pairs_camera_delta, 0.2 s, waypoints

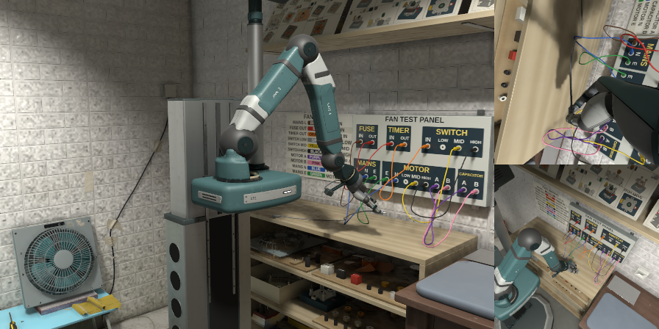R 434 152 1481, 67 69 -27, 27 12 96, 1, tips 15 35 124, 16 57 125, 7 45 64. Base. Camera 457, -1 -99 -14

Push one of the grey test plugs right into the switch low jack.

position x=-1 y=+0 z=+0 rotation rx=+0.0 ry=-0.1 rz=+0.0 grip=-1 thumb thumb_x=+1 thumb_y=+7 thumb_z=-2 index index_x=+1 index_y=-6 index_z=-2 middle middle_x=+0 middle_y=+0 middle_z=+0 | base forward=+14 left=+0 turn_left=+0.1
